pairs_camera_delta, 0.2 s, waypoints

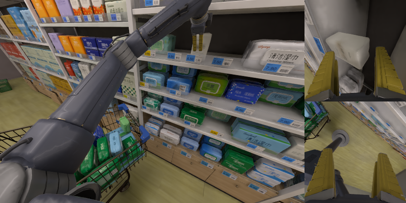R 414 -167 206, 0 80 60, 100 0 0, 110. L 268 -353 566, 45 4 89, 19 -98 -5, 102. Camera 1500, 0 -80 -60

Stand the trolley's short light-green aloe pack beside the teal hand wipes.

R: position x=+0 y=+0 z=+0 | L: position x=-13 y=+2 z=-23 rotation rx=+0.5 ry=+0.3 rz=-0.2 grip=-1
